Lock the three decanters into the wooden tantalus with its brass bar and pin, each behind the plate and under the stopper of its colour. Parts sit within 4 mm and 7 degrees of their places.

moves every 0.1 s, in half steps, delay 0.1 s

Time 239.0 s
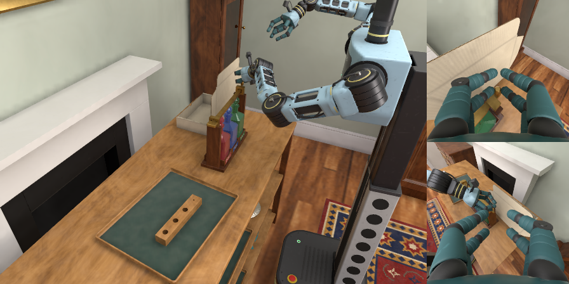C535 R573617630427558465458501591029t519477631i519523631m481523631r481477631e692593617 L538661605473555579595499533004t519512629i519492628m481487630r481513630e565635483

hold
hold
L511500494500502500500
hold
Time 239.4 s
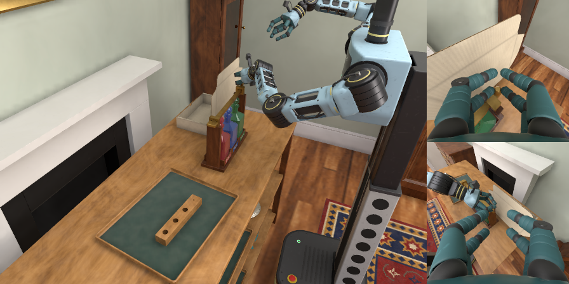C535 R573617630427558465458501591029t519477631i519523631m481523631r481477631e692593617 L538663605473555579595499533004t519512629i519492628m481487630r481513630e565636483

hold
L513500493
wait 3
Lt500503501i500496502m500501500r500499500
Lt500507502i500491503m500496501r500504501
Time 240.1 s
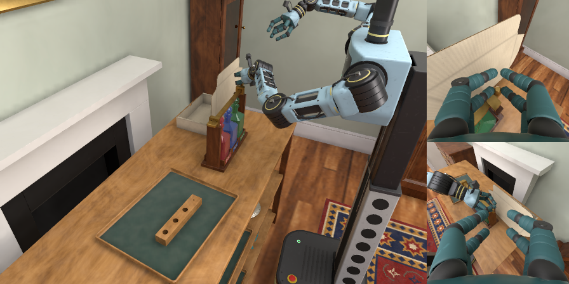C535 R573617630427558465458501591029t519477631i519523631m481523631r481477631e692593617 L538663605473555579595499533004t519512629i519492628m481487630r481513630e565636483

Lt500508502i500488503m500493501r500507501
Lt500506501m500493501r500507501
Lm500495501
Lr500502500
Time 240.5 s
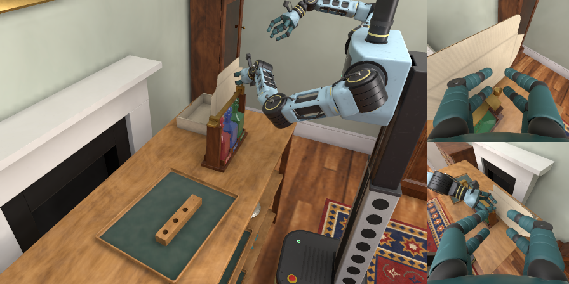C535 R573617630427558465458501591029t519477631i519523631m481523631r481477631e692593617 L538663605473555579595499533021t519519631i519482631m481481631r481518631e565636483

Li500499500m500499500
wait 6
L513500493
hold
hold
L513500493
hold
hold
hold
L511494494
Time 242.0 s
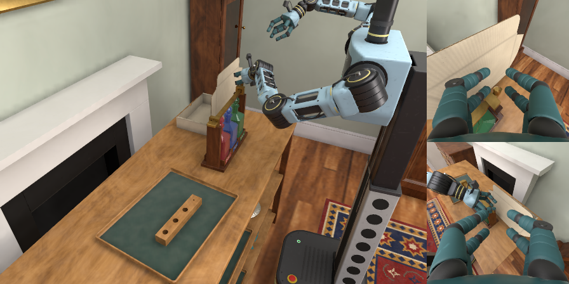C535 R573617630427558465458501591029t519477631i519523631m481523631r481477631e692593617 L538663605474555579595499532024t519520631i519480631m481479631r481520631e565636482

L511484494
L510462493
L510440493
L515420484e481456512
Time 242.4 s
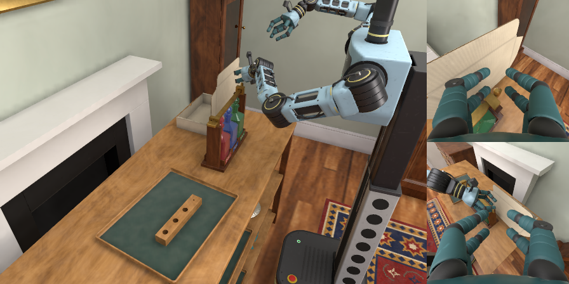C535 R573617630427558465458501591029t519477631i519523631m481523631r481477631e692593617 L538659605473555579595499533024t519520631i519480631m481479631r481520631e564635482

L523410470t500506500i500494500m500494500r500506500e475458501
L534418444500500500500t500518500i500482500m500483500r500518500e471474475
L541432421e470490456
L547448404e473500441
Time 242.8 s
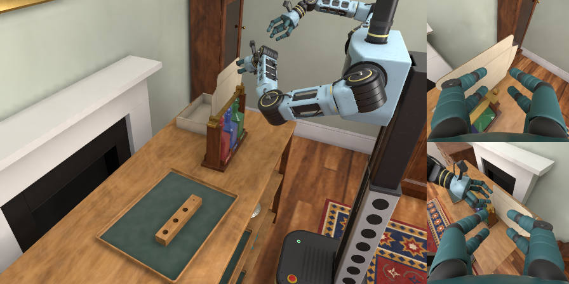C535 R573617630427558465458501591029t519477631i519523631m481523631r481477631e692593617 L541646600473555579595499533044t519531631i519471632m481470631r481529631e560631480

L548458399e475504439
L543470414e483502448
L535482437e489500465
L523492464e494496483
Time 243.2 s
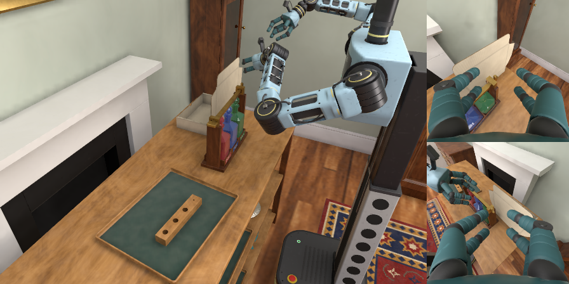C535 R573617630426558465458501591029t519477631i519523631m481523631r481477631e691593617 L547638585473554580594498533060t519538631i519462631m481463631r481538631e556633469

L514498483
hold
hold
hold
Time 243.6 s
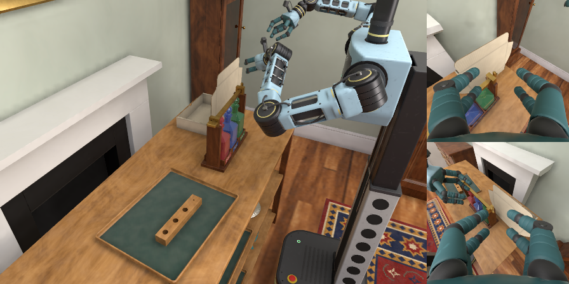C535 R573617630427558465458501591029t519477631i519523631m481523631r481477631e691593617 L549638582473555579595498533060t519538631i519462631m481463631r481538631e555633466

hold
hold
hold
L506504497
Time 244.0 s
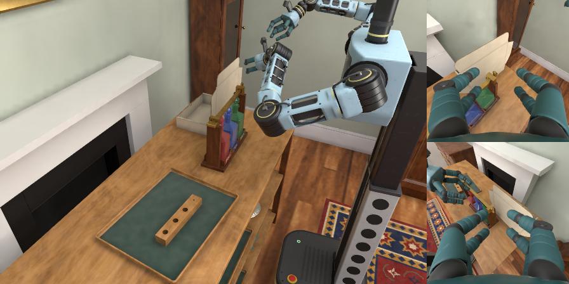C535 R573617630427558465458501591029t519477631i519523631m481523631r481477631e691593617 L549637582473555579594498533060t519538631i519462631m481463631r481538631e555633466

hold
hold
hold
hold
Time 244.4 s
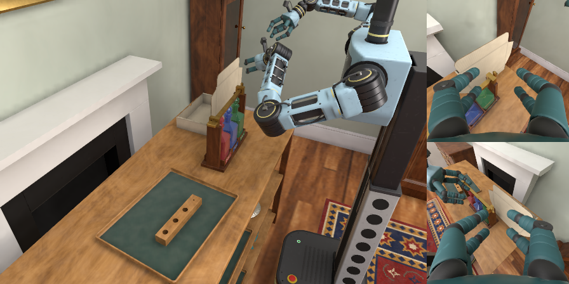C535 R573617630427558465458501591029t519477631i519523631m481523631r481477631e691593617 L549638582474555579595498533060t519538631i519462631m481463631r481538631e555633466

done
